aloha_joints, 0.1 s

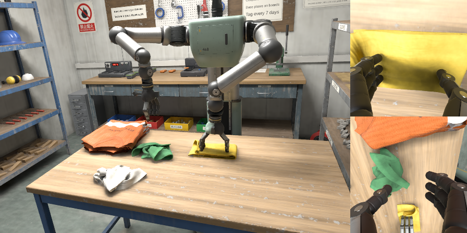R joints 106 61 -125 123 -68 -4 -29, 411 -309 985, 0 0 -100, -100 1 0, 65, tips 0 -42 145, 23 40 146, 0 40 146, -23 40 146. L joints 81 13 -121 93 -54 -10 78, 446 37 832, 0 -6 -100, 1 100 -6, 105, tips 0 65 144, 23 -58 147, 0 -58 147, -23 -59 147. Torso joints 851. Base. Camera 1663 291 1449, -89 -33 -33, -32 94 -8
[1.416, 0.234, -2.111, 1.625, -0.944, -0.170, 1.360, 0.83, 0.000, 0.065, 0.144, 0.023, -0.058, 0.147, 0.000, -0.058, 0.147, -0.023, -0.059, 0.147, 1.850, 1.057, -2.173, 2.155, -1.194, -0.078, -0.514, 0.51, 0.000, -0.042, 0.145, 0.023, 0.040, 0.146, 0.000, 0.040, 0.146, -0.023, 0.040, 0.146, 0.851, 0.000, 0.000, 0.000]

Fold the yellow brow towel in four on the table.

[1.412, 0.225, -2.108, 1.619, -0.945, -0.171, 1.363, 0.87, 0.000, 0.066, 0.144, 0.023, -0.061, 0.147, 0.000, -0.061, 0.147, -0.023, -0.063, 0.147, 1.850, 1.057, -2.173, 2.154, -1.194, -0.078, -0.515, 0.51, 0.000, -0.041, 0.145, 0.023, 0.041, 0.146, 0.000, 0.041, 0.147, -0.023, 0.041, 0.146, 0.851, 0.000, 0.000, 0.000]
